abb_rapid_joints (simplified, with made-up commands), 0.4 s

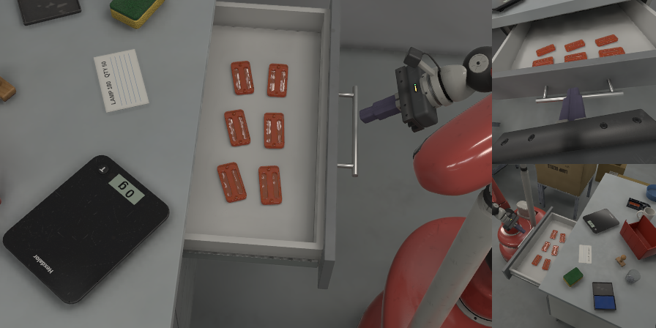R joints -73 -28 -28 132 40 43 104, 236 297 76, -7 80 -60, 99 11 3, 0. Torso joints 169. Camera -602 462 1240, 52 3 -85, 8 -100 1
MoveAbsJ [-73.3,-28.0,-28.0,132.5,40.1,42.8,104.2], v10, fine, tool0;
g_MoveTo 0.0;
Set_torso [169.2];

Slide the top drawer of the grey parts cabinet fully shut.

MoveAbsJ [-75.9,-26.1,-28.8,135.2,46.5,36.1,101.7], v80, fine, tool0;
g_MoveTo 0.1;
